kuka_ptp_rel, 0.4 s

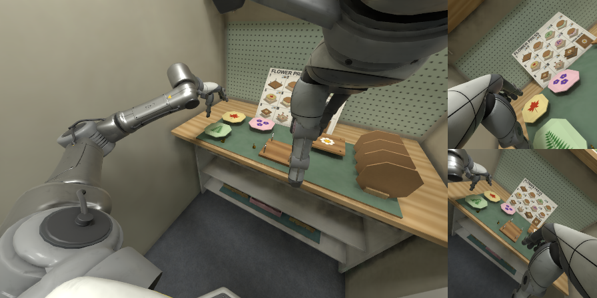R joints 126 42 -60 116 -78 104 -76, 337 25 309, 0 0 -100, 100 0 0, 104, tips 9 -10 133, 25 112 135, 7 113 135, -11 113 131. L joints 45 72 -27 114 52 -62 37, 710 371 163, 36 0 -93, -91 20 -35, 104, tips 9 10 133, 25 -112 135, 6 -113 135, -11 -113 131. Torso joints 516. Base. Head 27 39. Camera 129 40 447, 69 36 -63, 46 -89 0

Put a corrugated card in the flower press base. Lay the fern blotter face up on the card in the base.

L: PTP_REL {A1 0.43, A2 -1.66, A3 1.31, A4 0.00, A5 5.74, A6 -11.69, A7 3.12}
